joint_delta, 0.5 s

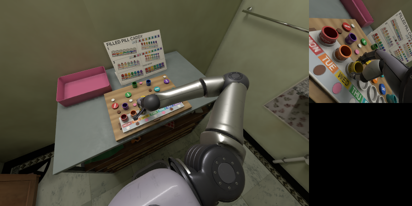R joints 105 60 62 135 46 64 -98, 432 -109 68, 0 0 -100, 100 9 0, 29, tips 13 16 105, 20 57 105, 5 57 105, -8 36 47. Torso joints 765. Base. Head -26 55. Camera 115 -34 587, 51 -25 -82, -44 -90 0

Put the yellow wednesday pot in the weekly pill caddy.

R499500499499498499501510t500494500i500506500m500506500r500500500 B500500500
